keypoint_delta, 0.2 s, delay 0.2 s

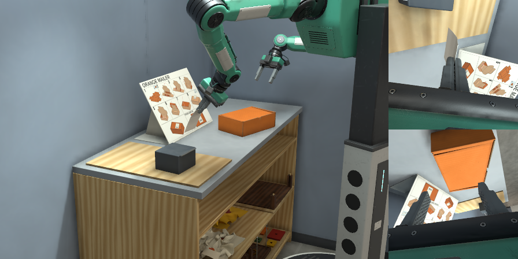R 344 514 2485, -43 82 -39, 67 0 -74, 80. L 20 514 1914, -51 79 34, -65 -61 46, 0. Base. Camera 730, 0 30 95, 100 0 0

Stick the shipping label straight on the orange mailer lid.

R501500500499500500499500500 L556500590502496509495492513 B500500500
